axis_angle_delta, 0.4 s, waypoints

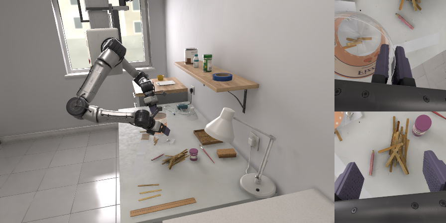R 203 -458 229, 64 31 -70, 53 -84 12, 94. L 247 -239 259, 13 -40 -91, -69 -69 21, 9. Base. Camera -149 -1512 791, 33 87 -37, 93 -37 -4

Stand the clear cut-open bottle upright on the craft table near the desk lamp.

right position: 0.1 0.0 0.0
left position: 0.1 0.0 0.0; rotation: 0.72 -0.70 0.00 0.7; gripper: 0.8
base: -2.2 -12.8 3.7
